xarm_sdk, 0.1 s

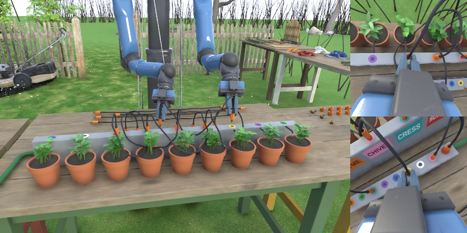R 564 -78 93, 62 -23 -75, -35 -94 0, 12. L 700 183 160, 64 -12 -76, -19 -98 0, 12. Base. Camera 1506 -200 518, -90 18 -40, 18 98 2
right.set_servo_cartesian([564.0, -78.1, 92.6, -179.8, -41.6, -20.6])
right.set_gripper_position(112)
left.set_servo_cartesian([700.2, 182.6, 159.5, 180.0, -40.9, -10.9])
left.set_gripper_position(112)
base.move(0.0, 0.0, 0.0)

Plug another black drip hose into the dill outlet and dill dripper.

right.set_servo_cartesian([579.2, -79.1, 87.2, -179.8, -41.5, -20.6])
right.set_gripper_position(0)
left.set_servo_cartesian([702.5, 182.7, 153.1, 180.0, -40.9, -11.0])
left.set_gripper_position(1)
